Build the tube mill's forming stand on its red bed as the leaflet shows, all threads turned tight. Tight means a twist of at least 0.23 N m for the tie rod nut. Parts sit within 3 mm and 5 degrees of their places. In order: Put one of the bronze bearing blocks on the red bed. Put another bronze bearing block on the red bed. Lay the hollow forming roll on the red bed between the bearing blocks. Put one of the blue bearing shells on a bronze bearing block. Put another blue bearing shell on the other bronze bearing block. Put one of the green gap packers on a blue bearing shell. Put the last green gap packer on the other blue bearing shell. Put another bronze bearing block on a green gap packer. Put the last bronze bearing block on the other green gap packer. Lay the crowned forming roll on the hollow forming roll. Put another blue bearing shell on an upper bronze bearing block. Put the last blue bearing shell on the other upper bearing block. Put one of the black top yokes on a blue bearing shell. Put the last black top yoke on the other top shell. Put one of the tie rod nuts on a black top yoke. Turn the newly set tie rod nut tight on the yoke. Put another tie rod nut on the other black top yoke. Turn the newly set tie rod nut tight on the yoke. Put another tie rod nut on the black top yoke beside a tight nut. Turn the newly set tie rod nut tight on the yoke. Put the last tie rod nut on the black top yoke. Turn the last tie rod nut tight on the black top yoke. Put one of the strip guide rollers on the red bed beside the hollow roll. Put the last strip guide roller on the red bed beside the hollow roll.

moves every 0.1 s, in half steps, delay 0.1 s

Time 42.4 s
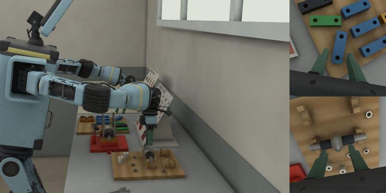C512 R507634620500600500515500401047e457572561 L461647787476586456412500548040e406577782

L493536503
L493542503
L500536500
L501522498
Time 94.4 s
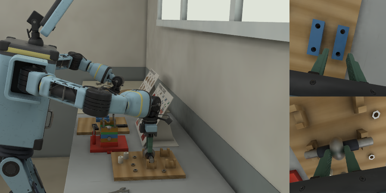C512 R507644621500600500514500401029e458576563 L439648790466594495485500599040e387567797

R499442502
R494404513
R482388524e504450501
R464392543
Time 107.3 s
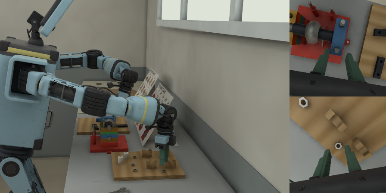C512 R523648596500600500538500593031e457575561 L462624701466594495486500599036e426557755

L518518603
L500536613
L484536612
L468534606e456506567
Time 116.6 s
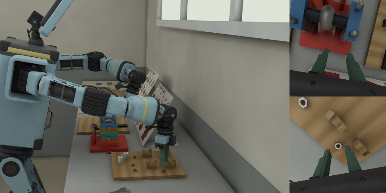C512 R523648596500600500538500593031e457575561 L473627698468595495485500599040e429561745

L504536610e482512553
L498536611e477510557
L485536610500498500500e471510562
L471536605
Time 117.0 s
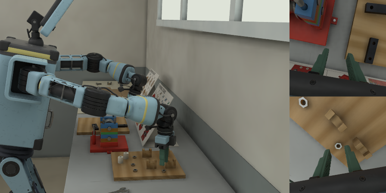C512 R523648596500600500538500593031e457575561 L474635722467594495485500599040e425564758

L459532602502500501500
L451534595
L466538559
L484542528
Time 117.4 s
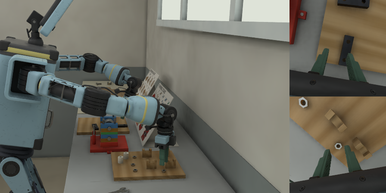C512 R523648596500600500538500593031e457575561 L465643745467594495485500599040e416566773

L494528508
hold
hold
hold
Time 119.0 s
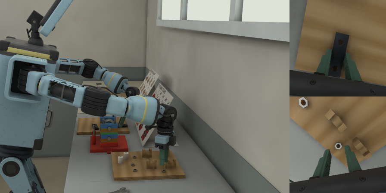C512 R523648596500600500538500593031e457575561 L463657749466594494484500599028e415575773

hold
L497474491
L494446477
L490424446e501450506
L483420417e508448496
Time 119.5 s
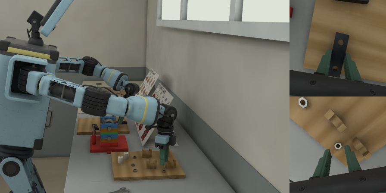C512 R523648596500600500538500593031e457575561 L463650745466594494484500599028e414571774

L480418403500502500500e511452488
L480420403e513456480
L480420403e518456473
L479420405e518458469
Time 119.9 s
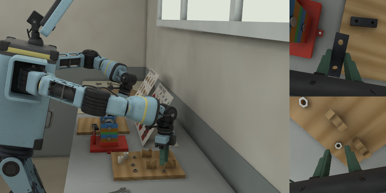C512 R523648596500600500538500593031e457575561 L458632724466594495485500599028e417561772

L479420405e518460462
L481422406498502499500e519460457
L484448420e518472459
L486476438e518488466
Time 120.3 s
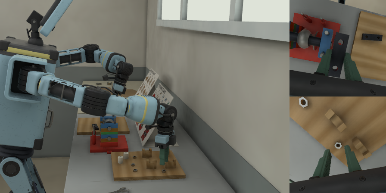C512 R523648596500600500538500593031e457575561 L454615704467594495486500599028e421551764

L493504464499500502500e513502477
L497526486
L501522496
hold
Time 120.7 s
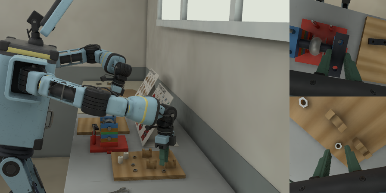C512 R523648596500600500538500593031e457575561 L452617697466594495486500599028e423551759

hold
hold
L497506501
L494514501
L496518499500498500500
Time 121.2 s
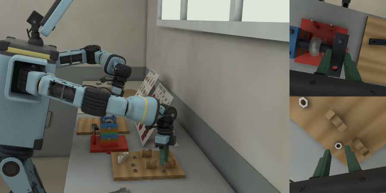C512 R523648596500600500538500593031e457575561 L452619697466594495486500599028e424552759

L500516500
L500514500
L500512500
L500508500
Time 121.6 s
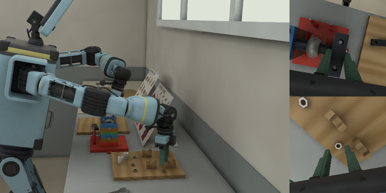C512 R523648596500600500538500593031e457575561 L452623697466594495485500599028e424554759

hold
hold
hold
L500506500
L500514500
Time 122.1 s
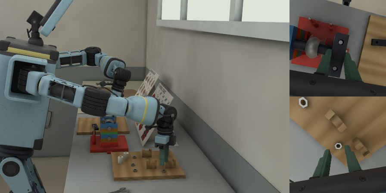C512 R523648596500600500538500593031e457575561 L452623697466594495485500599028e424555759

L500518500
L500518500
hold
L500502500
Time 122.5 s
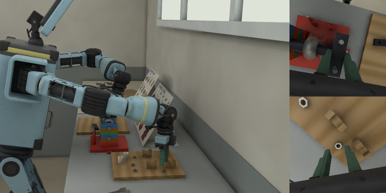C512 R523648596500600500538500593031e457575561 L452627697466594495485500599028e424557759

hold
hold
L500502500500500500510
L500502500500500500508
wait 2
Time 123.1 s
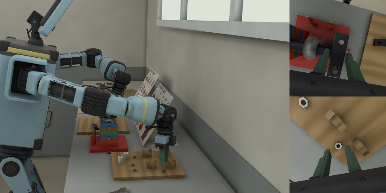C512 R523648596500600500538500593031e457575561 L452628697466594495485500599036e424557758

L504486501
L512460503
L512446515500486500505
L501452534500464500500e474468543
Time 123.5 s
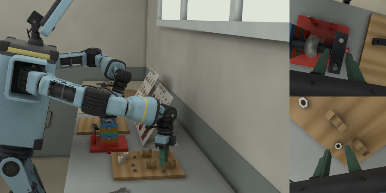C512 R523648596500600500538500593031e457575561 L453624698466594495485500599036e424555758

L486476551500448500500e459474566
L472506556500438500500
L462526557500436500500
L460534557499436502500
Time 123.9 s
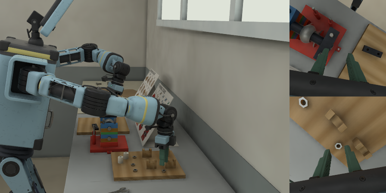C512 R523648596500600500538500593031e457575561 L450618707471594484450500587041e416551771

L462534557497436501500
L462532557500436500500e424504567
L461532558500436500500e421502561
L463532559500438500500e417508556
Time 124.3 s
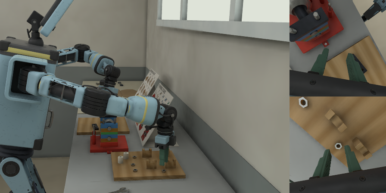C512 R523648596500600500538500593031e457575561 L441626719482594471415500552041e400553788

L463536559500438500500e416514550
L463534559500436500500e412514545
L462542561500436500500e412520538
L466552559500440500500
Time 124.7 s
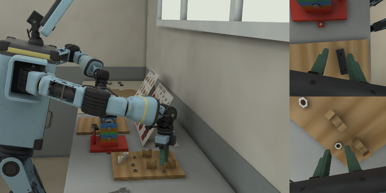C512 R523648596500600500538500593031e457576561 L433634732498594466400500506041e381556800

L473562544500454500500
L483564525500474500500e473540508
L493546510e494530501
L498522503502498501500e500514500
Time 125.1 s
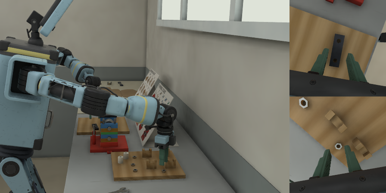C512 R523648596500600500538500593031e457575561 L427646742510594467404500472041e368562804

hold
L500500500500500500500
hold
hold
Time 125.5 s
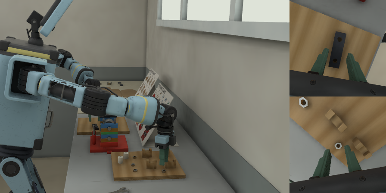C512 R523648596500600500538500593031e457575561 L427649742510594467404500471041e368564804

L503516492
L504532486
L504538491
L501534498
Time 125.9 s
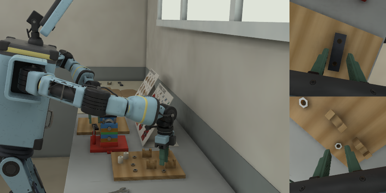C512 R523648596500600500538500593031e457575561 L427652740510594467404500471041e371566803

L499522502
hold
hold
L501500498500500500475
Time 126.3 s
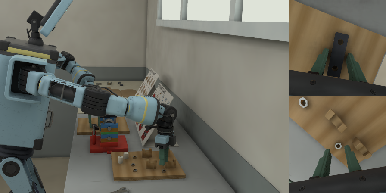C512 R523648596500600500538500593031e457575561 L427657740510594467404500471041e372568803

hold
L500500500
hold
hold
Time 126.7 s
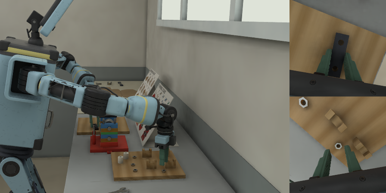C512 R523648596500600500538500593031e457575561 L428657740509594467404500471028e372568803

hold
L500470500
L502438501
L503406499e474460507
L501388496500498500500e471456507
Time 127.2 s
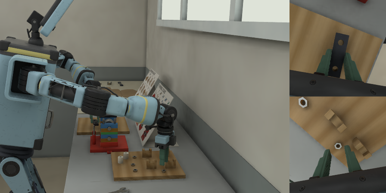C512 R523648596500600500538500593031e457575561 L428648740510594467404500471028e370566804

L507382483500490500500e484458502
L513390466499482502500e505460496
L526406438498470499500e539456485
L535434415498456499500e574456472
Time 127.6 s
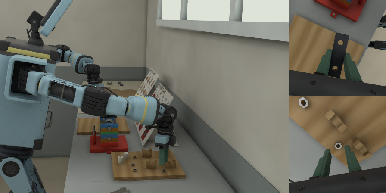C512 R523647596500600500538500593031e457575561 L430623735513594469408500461028e367556804

L538460403499450502500e595456462
L539478401498448499500e606460445
L536490402498448499500e609468433
L536494402497446501500e611474420
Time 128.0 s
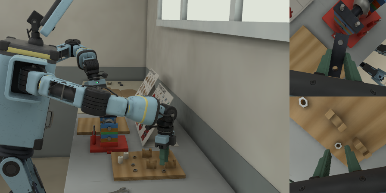C512 R523648596500600500538500593031e457575561 L438616714524594476429500430028e387546795

L539496398497444501500e610478403
L539494394498442499500e604480387
L539494391498440499500e595486371
L540496390498438499500e582488362
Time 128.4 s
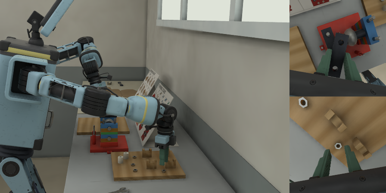C512 R523648596500600500538500593031e457575561 L447615692532594488465500406028e411541774

L536496395497442501500
L532496404498448499500
L525504426498458499500
L514518457500474500500
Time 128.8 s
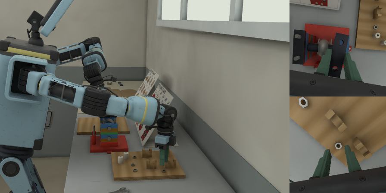C512 R523648596500600500538500593031e457575561 L455615670534594502506500400028e426540745

L507520483500488500500
hold
hold
hold
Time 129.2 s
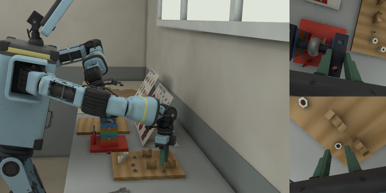C512 R523648596500600500538500593031e457575561 L457618666534594505515500401028e429543736

hold
L500508500499500502500
L501516503499500504500
L502516504
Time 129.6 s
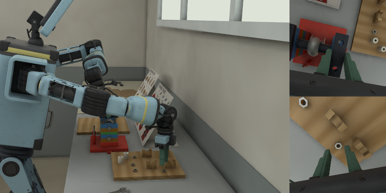C512 R523648596500600500538500593031e457575561 L456619666533594505515500401028e429544736

L501514503
L500514500
L498512499
L500508500
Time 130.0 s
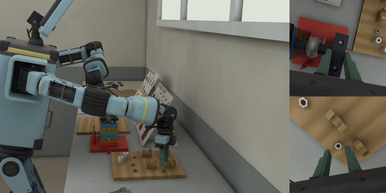C512 R523648596500600500538500593031e457575561 L457623667532595505515500401028e430546736

L500502500
hold
hold
L500506500
L500516500
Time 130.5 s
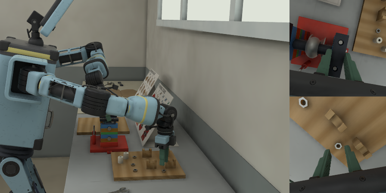C512 R523648596500600500538500593031e457575561 L457624667532595505515500401028e430547736

L500520500
L500516500
L500510500
hold
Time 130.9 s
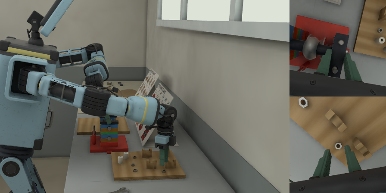C512 R523648596500600500538500593031e457575561 L457627667532595505515500401028e430549735

hold
hold
L500504500499500502510
L500504500499500502508
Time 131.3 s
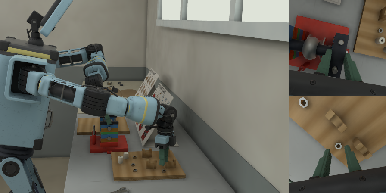C512 R523648596500600500538500593031e457575561 L457627667533594505515500401028e430549735

hold
hold
L497494501e498490499
L490474501e495476504
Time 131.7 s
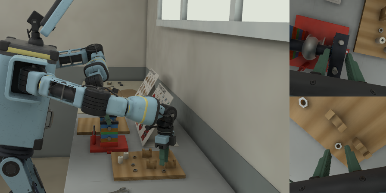C512 R523648596500600500538500593031e457575561 L457628667532595505515500401036e430549735

L488452504
L506444530499500504500
L530456560499500509500
L548488583498500511500
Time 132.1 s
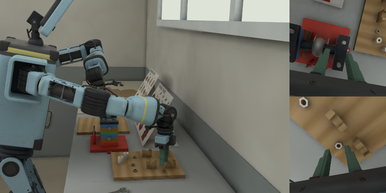C512 R523648596500600500538500593031e457575561 L457618671530595505515500401036e428544739

L556520593499500512500
L552534602499500512500
L540534606498500511500
L530534611498500511500e471522569
